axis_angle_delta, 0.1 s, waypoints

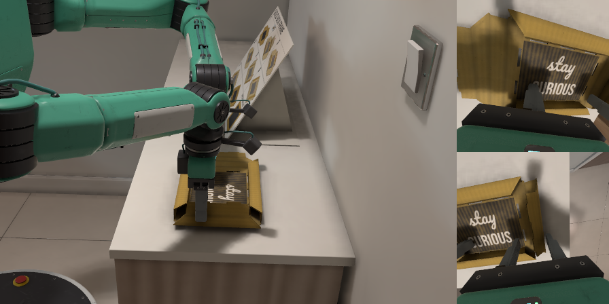R 591 49 841, 0 0 -100, 35 -93 -1, 55. L 537 205 815, 7 -20 -98, 33 -92 21, 0. Base. Camera 906 -693 1389, -30 83 -47, 93 35 3

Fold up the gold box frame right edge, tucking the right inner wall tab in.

right position: 0.2 -0.5 -2.1; rotation: 0.92 0.39 0.01 2.6
left position: -0.1 -0.1 -1.3; rotation: 0.20 0.97 -0.11 0.4; gripper: 0.0
base: 0.1 0.0 0.0
